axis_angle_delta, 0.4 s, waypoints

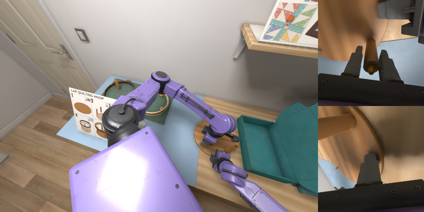R 434 17 877, 44 38 -81, -61 -54 -58, 0. L 417 95 932, 0 0 -100, -93 -38 0, 35. Base. Head 58 54. Camera 88 63 1532, 31 51 -80, 85 -52 0

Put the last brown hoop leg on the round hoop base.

right position: 0.1 -0.2 -0.4; rotation: -0.85 -0.05 0.52 1.0; gripper: 0.0
left position: 0.1 0.1 4.5; rotation: 0.00 -0.01 1.00 5.7
base: 0.1 0.0 -0.1
head: -0.9 -0.2
